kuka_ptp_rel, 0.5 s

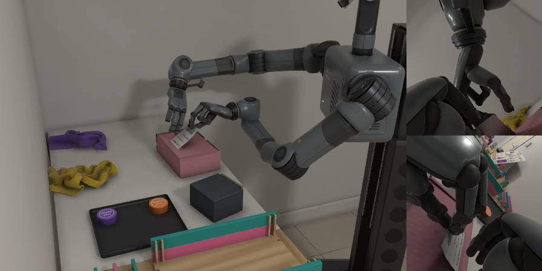R joints 64 49 -56 67 -69 65 95, 647 -89 125, 30 6 -95, -15 99 1, 25, tips 16 26 123, 25 68 125, 6 67 125, -13 40 67. L joints 43 1 -68 79 -49 -100 85, 577 -84 132, 71 34 -62, -59 -19 -78, 0, tips 17 -39 123, 24 -53 124, 6 -51 124, -14 -43 56. Torso joints 589. Base. Camera 523 1339 736, 1 -91 -41, -100 -1 0

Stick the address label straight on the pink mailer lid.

R: PTP_REL {A1 -3.07, A2 -0.70, A3 -1.74, A4 4.74, A5 -2.62, A6 -5.06, A7 2.93}
R: GRIP(24.7)
L: PTP_REL {A1 -2.81, A2 -1.47, A3 -2.87, A4 -3.36, A5 -1.78, A6 -0.15, A7 4.02}
